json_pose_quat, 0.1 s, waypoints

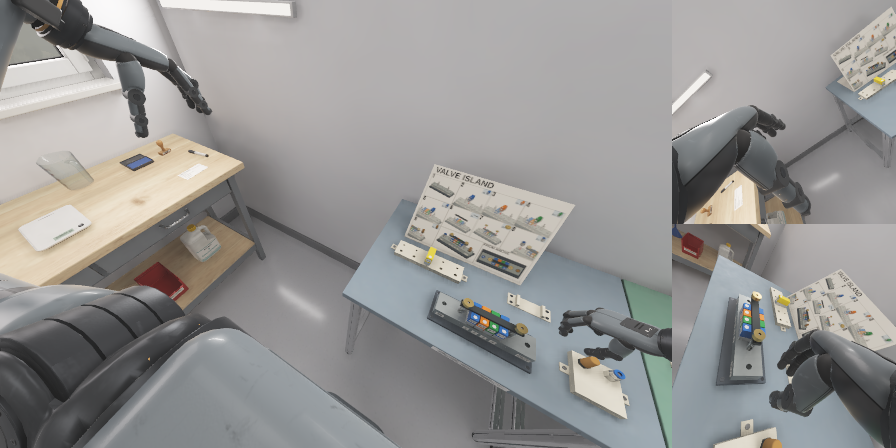R 553 -381 135, 0 0 -100, 56 83 0, 34, tips 17 22 123, 26 72 125, 6 72 124, -13 40 67. L 329 509 552, 0 0 -100, -100 0 0, 96, tips 17 13 122, 29 -106 123, 6 -107 125, -18 -107 121. Base. Camera 118 41 720, 58 35 -73, 51 -86 0
{"right": {"position": [0.553, -0.381, 0.135], "rotation": [0.001, 0.294, 0.956, -0.002], "gripper": 0.034, "thumb": [0.017, 0.022, 0.123], "index": [0.026, 0.072, 0.125], "middle": [0.006, 0.072, 0.124], "ring": [-0.013, 0.040, 0.067]}, "left": {"position": [0.329, 0.509, 0.552], "rotation": [0.000, 0.707, -0.707, 0.000], "gripper": 0.096, "thumb": [0.017, 0.013, 0.122], "index": [0.029, -0.106, 0.123], "middle": [0.006, -0.107, 0.125], "ring": [-0.018, -0.107, 0.121]}, "base": [0.000, 0.000, 0.000]}

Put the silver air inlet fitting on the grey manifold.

{"right": {"position": [0.563, -0.445, 0.128], "rotation": [0.003, 0.413, 0.911, 0.002], "index": [0.026, 0.073, 0.125], "middle": [0.006, 0.072, 0.125]}, "left": {"position": [0.329, 0.510, 0.553]}}
